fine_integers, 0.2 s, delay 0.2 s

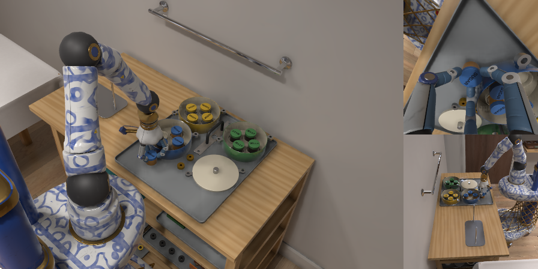R 389 105 46, 0 0 -100, 99 14 0, 38, tips 0 -27 146, 24 13 146, -23 13 146. Base. Camera -269 -582 1121, 57 41 -71, 62 -78 5
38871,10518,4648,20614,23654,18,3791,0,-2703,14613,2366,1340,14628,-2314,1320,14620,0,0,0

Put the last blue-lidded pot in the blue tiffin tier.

38888,10540,10293,20613,23655,22,2347,0,-1783,14286,1362,755,14231,-1248,646,14143,10,-16,0
